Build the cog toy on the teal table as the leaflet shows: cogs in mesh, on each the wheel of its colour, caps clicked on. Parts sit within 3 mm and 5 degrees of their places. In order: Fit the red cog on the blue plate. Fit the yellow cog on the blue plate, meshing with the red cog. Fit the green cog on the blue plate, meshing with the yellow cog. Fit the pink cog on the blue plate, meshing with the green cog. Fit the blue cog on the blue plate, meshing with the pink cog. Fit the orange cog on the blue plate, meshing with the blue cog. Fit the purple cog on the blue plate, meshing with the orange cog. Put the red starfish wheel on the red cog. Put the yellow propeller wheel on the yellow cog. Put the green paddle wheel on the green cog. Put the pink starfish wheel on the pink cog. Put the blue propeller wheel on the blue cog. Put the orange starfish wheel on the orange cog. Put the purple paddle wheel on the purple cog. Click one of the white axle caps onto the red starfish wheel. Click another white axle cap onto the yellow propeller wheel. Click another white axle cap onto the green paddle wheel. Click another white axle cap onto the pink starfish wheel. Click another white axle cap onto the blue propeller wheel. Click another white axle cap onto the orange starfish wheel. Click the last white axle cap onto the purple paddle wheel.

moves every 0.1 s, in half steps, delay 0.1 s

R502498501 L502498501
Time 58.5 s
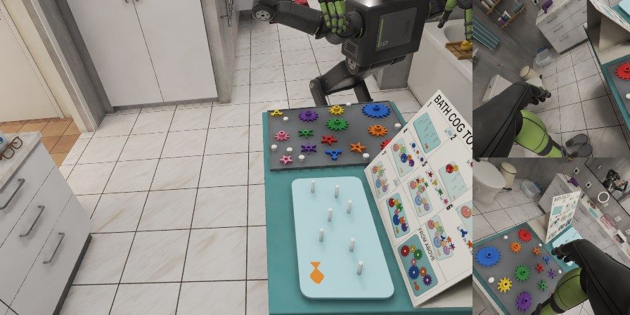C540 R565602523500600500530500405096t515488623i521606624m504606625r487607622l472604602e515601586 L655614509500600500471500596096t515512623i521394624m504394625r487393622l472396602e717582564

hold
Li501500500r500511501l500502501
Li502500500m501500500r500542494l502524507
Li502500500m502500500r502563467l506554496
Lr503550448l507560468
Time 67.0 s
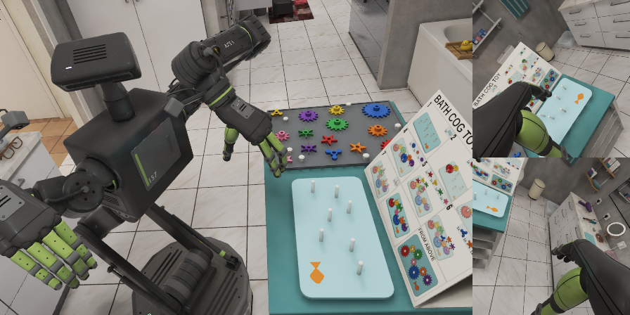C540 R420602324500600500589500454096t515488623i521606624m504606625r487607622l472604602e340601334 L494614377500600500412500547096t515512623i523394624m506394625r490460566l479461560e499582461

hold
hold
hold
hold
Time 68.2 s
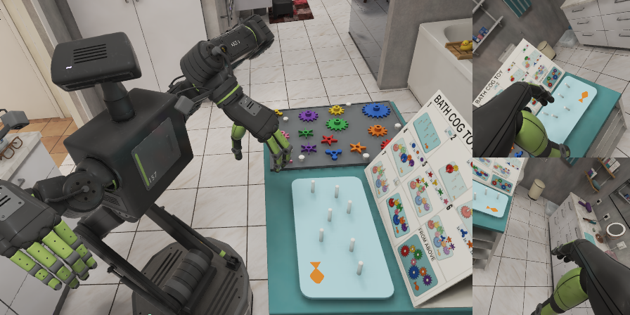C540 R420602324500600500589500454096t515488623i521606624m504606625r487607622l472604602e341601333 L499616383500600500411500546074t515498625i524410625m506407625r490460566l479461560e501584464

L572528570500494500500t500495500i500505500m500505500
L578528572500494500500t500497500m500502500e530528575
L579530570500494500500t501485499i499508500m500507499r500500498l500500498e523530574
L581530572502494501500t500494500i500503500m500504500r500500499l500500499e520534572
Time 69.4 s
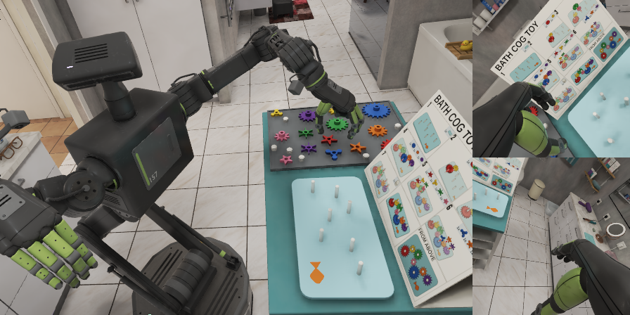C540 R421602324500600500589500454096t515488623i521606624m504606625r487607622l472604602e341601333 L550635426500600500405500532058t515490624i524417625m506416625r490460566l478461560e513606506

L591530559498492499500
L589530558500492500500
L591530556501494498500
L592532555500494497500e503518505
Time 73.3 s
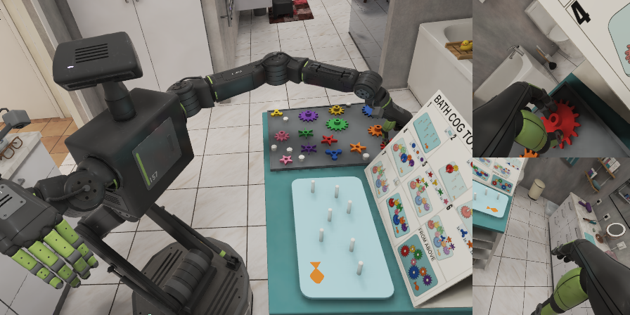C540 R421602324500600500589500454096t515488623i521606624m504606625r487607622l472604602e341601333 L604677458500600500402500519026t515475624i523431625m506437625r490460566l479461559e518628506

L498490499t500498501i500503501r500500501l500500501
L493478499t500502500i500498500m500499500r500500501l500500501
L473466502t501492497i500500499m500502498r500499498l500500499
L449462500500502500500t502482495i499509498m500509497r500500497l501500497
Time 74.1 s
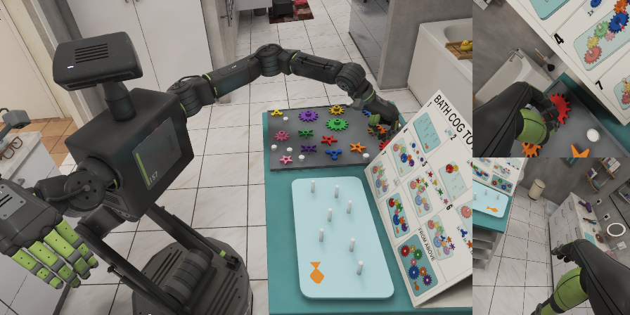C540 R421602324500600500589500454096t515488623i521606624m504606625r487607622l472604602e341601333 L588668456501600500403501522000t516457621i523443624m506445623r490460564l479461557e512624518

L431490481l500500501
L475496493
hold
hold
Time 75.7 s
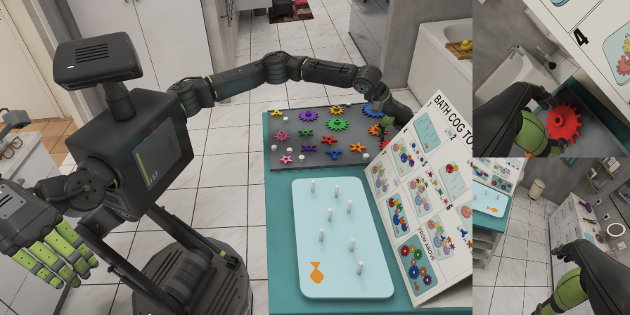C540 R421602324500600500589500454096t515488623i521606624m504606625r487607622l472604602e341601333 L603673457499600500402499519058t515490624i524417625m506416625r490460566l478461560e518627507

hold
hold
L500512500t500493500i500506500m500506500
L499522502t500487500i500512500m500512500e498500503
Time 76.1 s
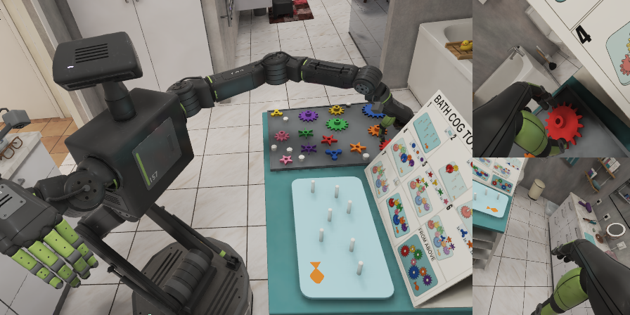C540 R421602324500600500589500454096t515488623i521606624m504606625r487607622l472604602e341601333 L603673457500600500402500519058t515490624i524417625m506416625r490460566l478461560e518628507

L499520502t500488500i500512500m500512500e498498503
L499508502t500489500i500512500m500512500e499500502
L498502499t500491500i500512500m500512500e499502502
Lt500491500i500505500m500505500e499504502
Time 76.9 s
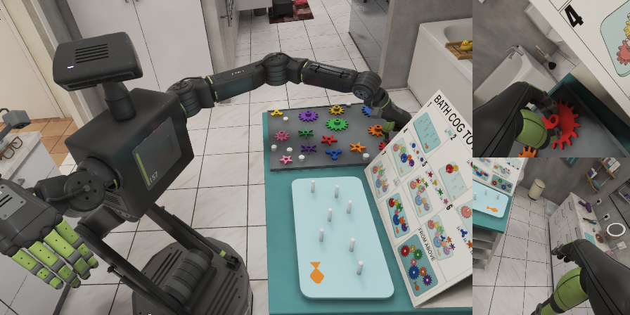C540 R421602324500600500589500454096t515488623i521606624m504606625r487607622l472604602e341601333 L603677457500600500402500519017t515470625i524438626m506438626r490460566l478461560e517628507

L491454498t502483494i498507497m500506496r500500497
L480434497500502500500t502482494i498509497m500507497l501500497
L453428488500504500500m500508497r500500497
L426436480500506500500t501484495i499510497r500500497l501500497
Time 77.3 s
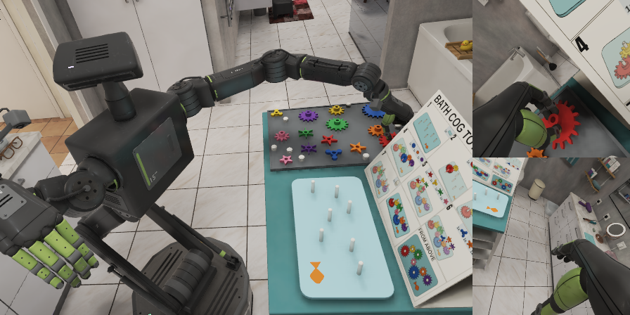C540 R421602324500600500589500454096t515488623i521606624m504606625r487607622l472604602e341601333 L601668456500600500402500520013t516467623i523438625m506439624r490460563l479461557e517625508

L409456474500508500500r500500497
L398476468500508500500r500500497l500500498e479486542
L394490460499508502500r500500497l500500498e485486529
L396498454500510503500
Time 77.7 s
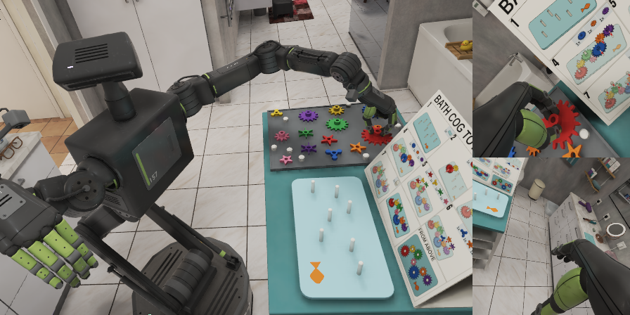C540 R421602324500600500589500454096t515488623i521606624m504606625r487607622l472604602e341601333 L583658451501600500403501525013t516467624i524439625m506440624r491460560l479461554e513621517

L400500449500510503500
L403500446499508502500r499499499l500499499
L405500440499510502500
L406500436502510501500e511484470
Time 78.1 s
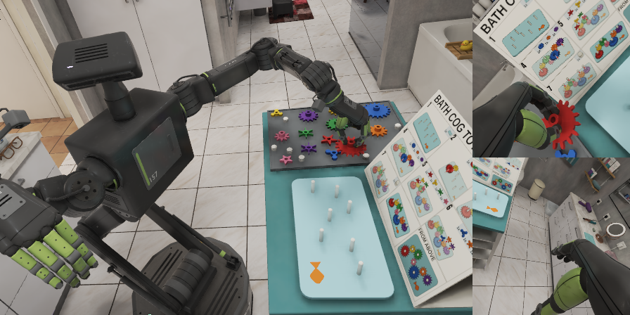C540 R421602324500600500589500454096t515488623i521606624m504606625r487607622l472604602e341601333 L561658440501600500405501531013t516467624i524439625m506440624r490460558l479460552e511620519

L411500432502508501500m499507497r500499499l500499499e515478456
L417500431500508503500e516480451
L430504437499508502500
L444506448500506500500r500498499l500499499
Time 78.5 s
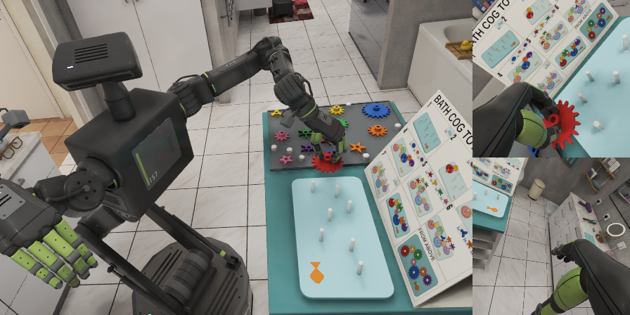C540 R421602324500600500589500454096t515488623i521606624m504606625r487607622l472604602e341601333 L542658425501600500407500537013t516467624i524439625m505440624r490459557l478459551e514616511

L462508465500504500500
L479508481499504502500
L492506494
hold
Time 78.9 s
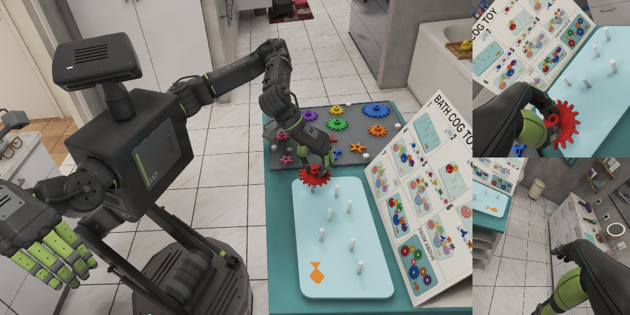C540 R421602324500600500589500454096t515488623i521606624m504606625r487607622l472604602e341601333 L533660416501600500409501540012t516467624i524439625m505440624r490457556l478458551e516615504

hold
hold
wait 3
L503500502
hold
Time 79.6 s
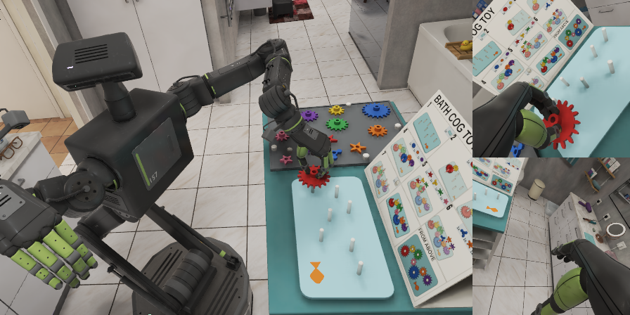C540 R421602324500600500589500454096t515488623i521606624m504606625r487607622l472604602e341601333 L533660416500600500409500541012t516467624i524439625m505440624r490457556l478458551e517616503

hold
hold
L497504500t500484494
L496512502
L496516502
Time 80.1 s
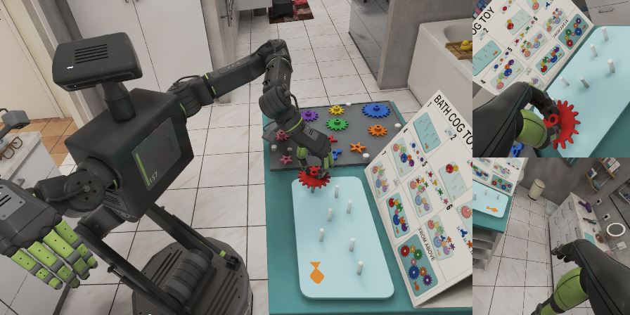C540 R421602324500600500589500454096t515488623i521606624m504606625r487607622l472604602e341601333 L533661416500600500409500541012t515467623i524439625m505440624r490457556l478458551e517616504

L499516502
L500518503
L500520503
L500524503
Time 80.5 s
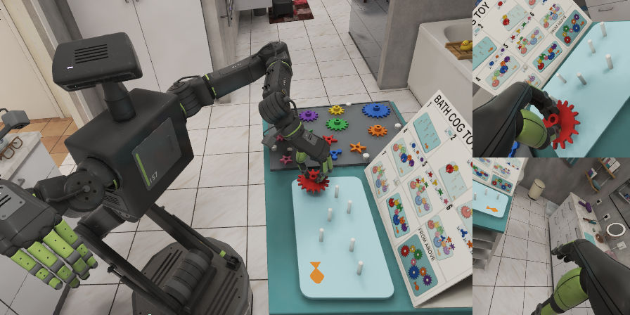C540 R421602324500600500589500454096t515488623i521606624m504606625r487607622l472604602e341601333 L532665416500600500409500541012t515467623i524439625m505440624r490457556l478458551e517618504

L502530501
L500530500e502508497
L499524502e501504498
L499518502
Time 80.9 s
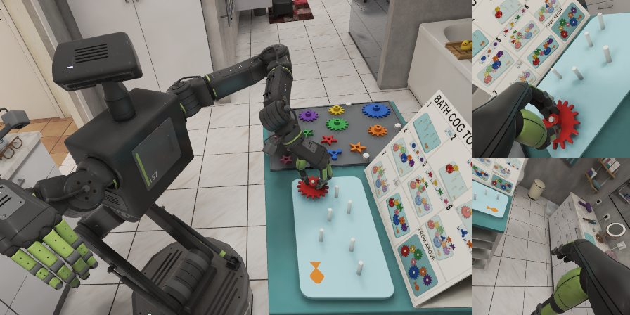C540 R421602324500600500589500454096t515488623i521606624m504606625r487607622l472604602e341601333 L532672416500600500409500541012t515467623i524439625m505440624r490457556l478458551e518620503

L500514503
L500510503
L502508501
Lt500485495m501507498
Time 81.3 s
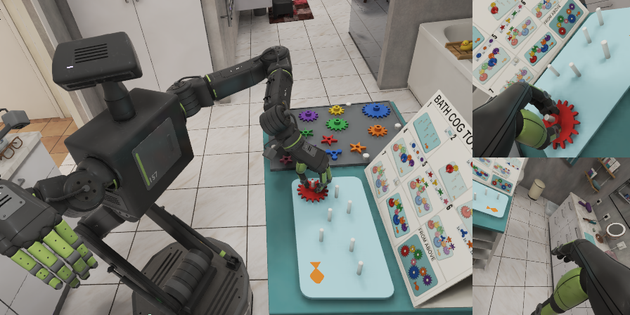C540 R421602324500600500589500454096t515488623i521606624m504606625r487607622l472604602e341601333 L532675416500600500409500541012t515467623i524439625m505440624r490457556l478458551e518622503

hold
hold
Lt500492498i499505499m500503499
Lt500499500i499500500m499500500
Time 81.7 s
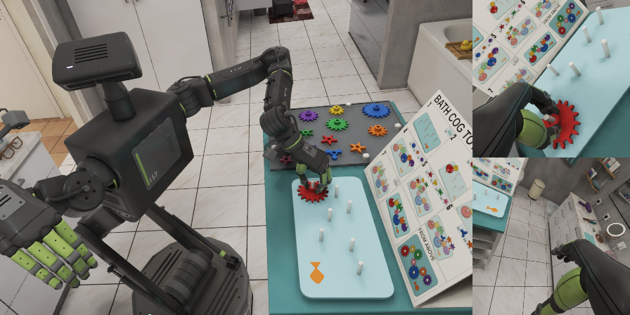C540 R421602324500600500589500454096t515488623i521606624m504606625r487607622l472604602e341601333 L533675416500600500409500541013t515467623i524439625m506439625r490457556l478458551e518622503

Lt500502500i500498500m499498500
L500496503t500503500i500496500m500496500
L500488503t500510500i500489500m500488500r500501502l500501501
L502480507t500521500i500479500m500479500r500503503l501502505
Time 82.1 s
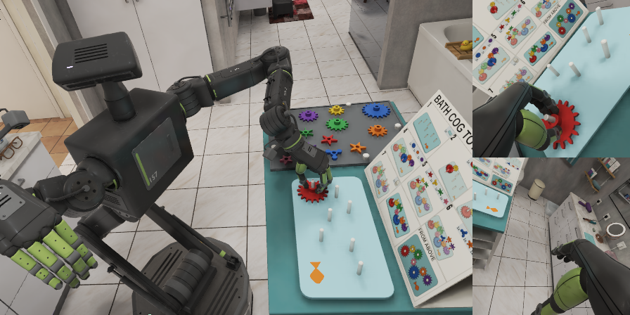C540 R421602324500600500589500454096t515488623i521606624m504606625r487607622l472604602e341601333 L532674416500600500409500541020t515471624i524435625m506436625r490457556l478458551e518622503

L510474523500496500500t500517500i500483500m500483500r500502506l500501504
L520470546500492500500m501490500r500501504l501502504
L530476572500488500500l501501504
L535486591500486500500r500500502l501501504e469500575
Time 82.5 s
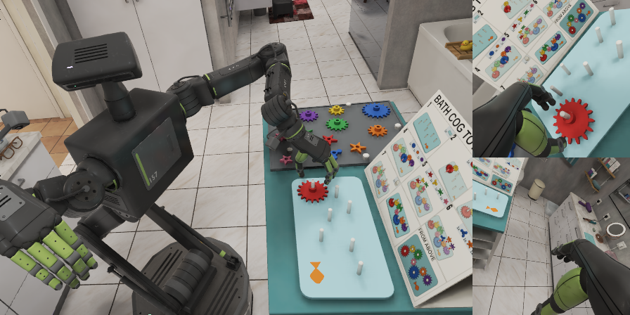C540 R421602324500600500589500454096t515488623i521606624m504606625r487607622l472604602e341601333 L535669423501600500407501537057t515489624i524417625m506417625r490460561l479461556e516620508

L539496599502484501500r500500502
L540498601502484501500r500500502
L542502599500484500500r500500502l500500501
L542502599500484500500r500500502
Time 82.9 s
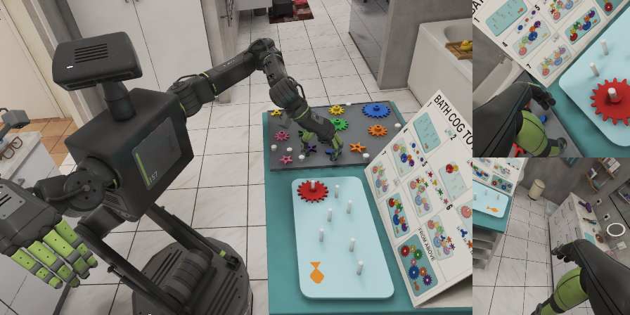C540 R421602324500600500589500454096t515488623i521606624m504606625r487607622l472604602e341601333 L543668445500600500403500526058t515489624i524417625m506417625r490460564l479461559e508622525

L540502598500482500500r500500502
L540502598500482500500
L540504598503484500500
L540502601503484500500
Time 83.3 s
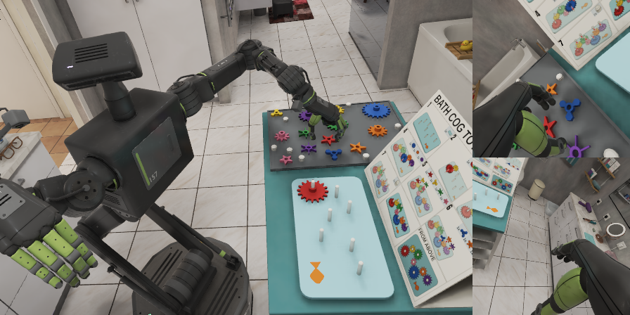C540 R421602324500600500589500454096t515488623i521606624m504606625r487607622l472604602e341601333 L552669466500600500401500513058t515489624i524417625m506417625r490460566l479461560e498627539

L542502599500484500500
L542502599500484500500
L540502598500484500500
L540502598501482498500
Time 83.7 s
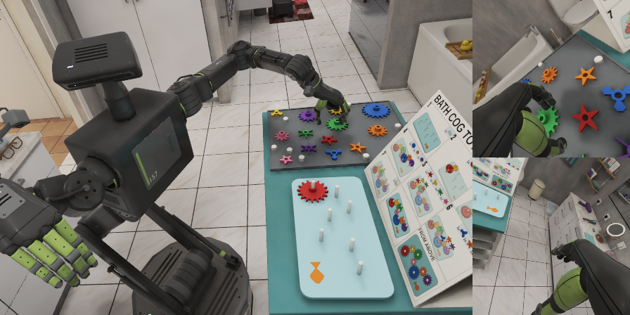C540 R420602324500600500589500454096t515488623i521606624m504606625r487607622l472604602e341601333 L560669488500600500400500502058t515489624i524417625m506417625r490460566l479461560e489631547

L541502596501482498500
L539504592502484501500
L534506583502486501500
L528506565501490498500
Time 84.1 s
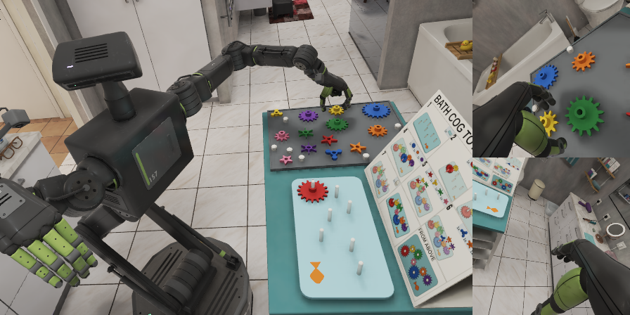C540 R420602324500600500589500454096t515488623i521606624m504606625r487607622l472604602e341601333 L568670509499600500401499489058t515489624i524417625m506417625r490460566l479461560e483633551

L518508542501492498500
L510510523
L505506509
hold
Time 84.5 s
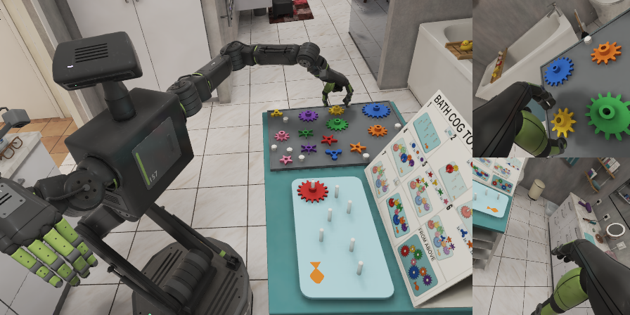C540 R421602324500600500589500454096t515488623i521606624m504606625r487607622l472604602e341601333 L571672518500600500401500484058t515489624i524417625m506417625r490460566l479461560e482633552

hold
hold
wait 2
L499498494
L501498493
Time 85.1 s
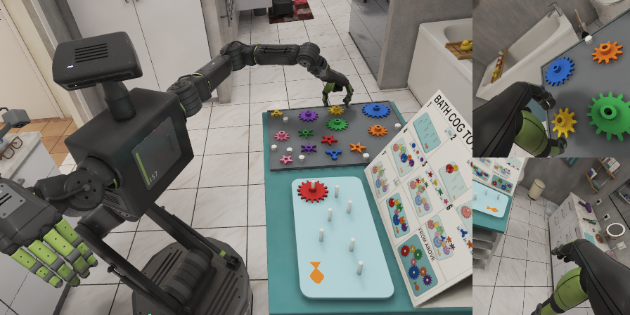C540 R421602324500600500589500454096t515488623i521606624m504606625r487607622l472604602e341601333 L571672518500600501401500484058t515489624i524417625m506417625r490460566l479461560e481633552

hold
hold
hold
L500514500t500489500i499511500m500511500
L500528500t500487500i499513500m500512500
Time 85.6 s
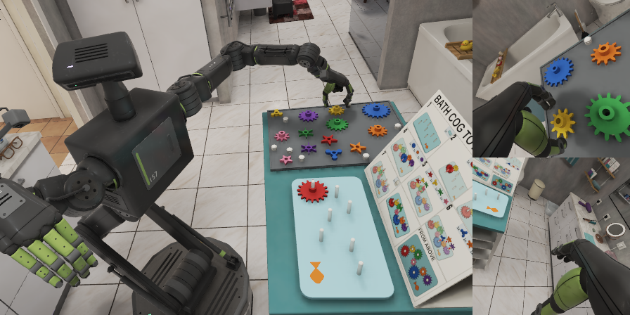C540 R421602324500600500589500454096t515488623i521606624m504606625r487607622l472604602e341601333 L571672517500600501401500484058t515489624i524417625m506417625r490460566l479461560e482633552

L500524500t500488500i500512500m500512500
L501512498t500491500i500512500m500512500
Lt500492500i500511500m500511500
L501500498t500491500i500505500m500505500
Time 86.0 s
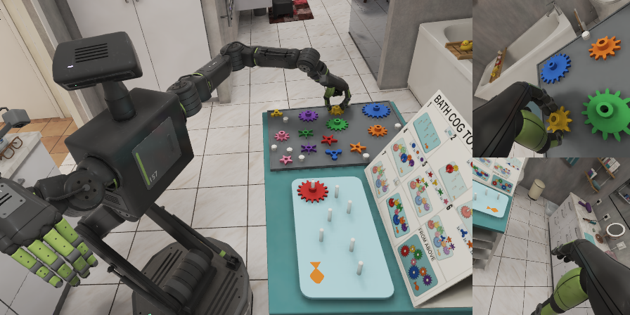C540 R421602324500600500589500454096t515488623i521606624m504606625r487607622l472604602e341601333 L571677517500600500401500484029t515476624i524432625m506432625r490460566l479461560e481633552

Lt500501500
L501498498t501496499i500504499m500504499r500500499l500500499
L501488498t501488496i499509498m499509497r500500497l500500497
L499476494t502481494i498511497m499511496l501500497
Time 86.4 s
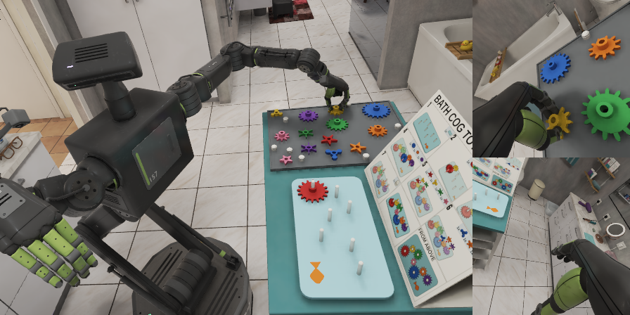C540 R420602324500600500589500454096t515488623i521606624m504606625r487607622l472604602e341601333 L571677517500600501401500484018t515471624i524438625m506438625r490460566l479461559e481633552

L496462479500502500500r500500497
L493450461500504500500r500500497l501499497
L486452433500508500500i499509497
L481464408500510500500r500500497l500500498
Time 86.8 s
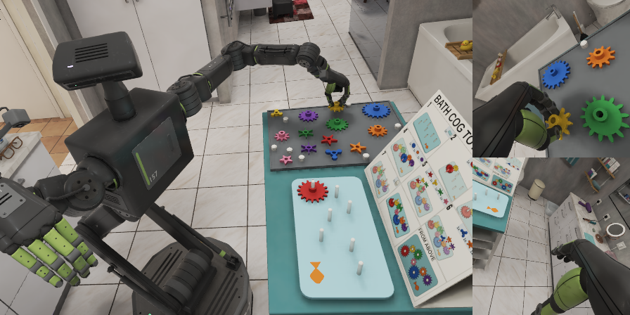C540 R421601325500600500589500454096t515488623i521606624m504606625r487607622l472604602e341601333 L570669513500600500401500486013t515469623i523440625m506441625r490460562l479461556e483633551

L476478395500512500500r500500497l500500498
L476486392500512500500
L476490392499512502500
L477492390499514502500r499499498l500499499e546484458
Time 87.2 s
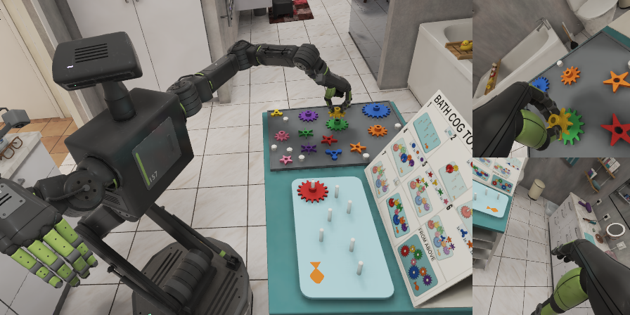C540 R421602324500600500589500454096t515488623i521606624m504606625r487607622l472604602e341601333 L566664492501600501400501494013t515468623i524441625m506441625r491460558l479460553e490631546

L476494392500514500500e546482455
L476492392500512500500e547484450
L474492391499512502500r500499499l500499499e549486442
L476492392499512502500e546482439
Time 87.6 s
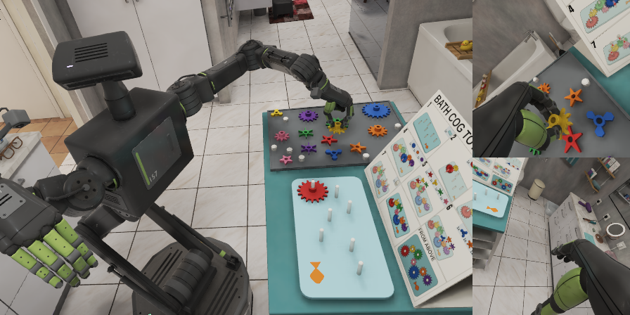C540 R421602324500600500589500454096t515488623i521606624m504606625r487607622l472604602e341601333 L561663468500600500400500504012t515468623i524441625m506441625r490459557l479459552e501628536

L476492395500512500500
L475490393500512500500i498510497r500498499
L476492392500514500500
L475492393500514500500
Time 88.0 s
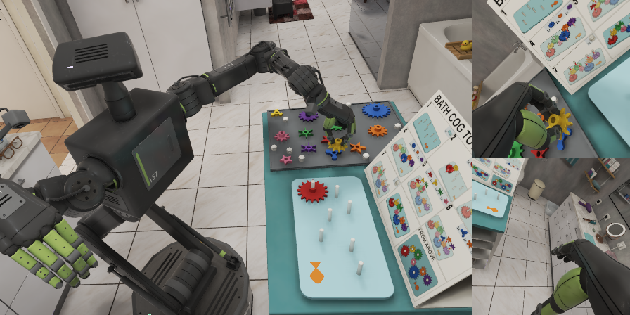C540 R421602324500600500589500454096t515488623i521606624m504606625r487607622l472604602e341601333 L556661445500600500401500513012t515468623i524441625m506441625r490458556l478459551e511624521

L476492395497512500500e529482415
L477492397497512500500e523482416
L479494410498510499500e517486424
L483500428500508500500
